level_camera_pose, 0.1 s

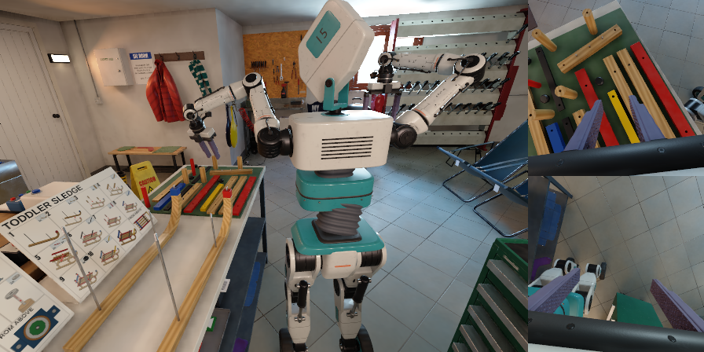R 536 236 1153, 0 100 0, 100 0 6, 128. L -277 387 1170, 20 91 37, 88 -1 -47, 48. Base. Camera 602, -2 40 92, 100 4 0
R634559538500600500600500506128 L431597542520591537588499453048 B500500500

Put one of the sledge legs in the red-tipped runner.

L435598557524588540586500449048
